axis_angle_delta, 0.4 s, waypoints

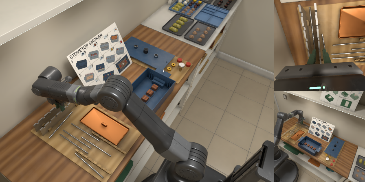R 744 74 95, 0 0 -100, -100 -1 0, 22. Base. Camera 95 477 1036, 31 -58 -75, -84 -54 7

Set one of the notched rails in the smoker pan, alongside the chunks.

position: 0.0 -0.2 -4.0
base: 0.0 0.0 0.0
